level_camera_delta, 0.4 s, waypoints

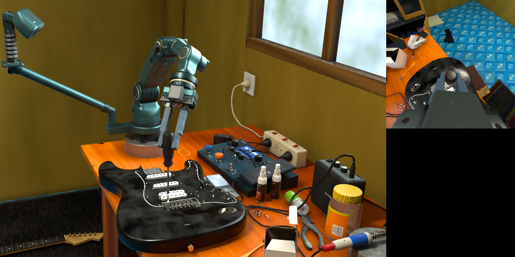R -46 430 1084, -19 78 -60, -95 0 30, 23. Camera 1359, 1 34 94, 100 -3 0

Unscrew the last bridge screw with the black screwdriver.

R499500501499531500477
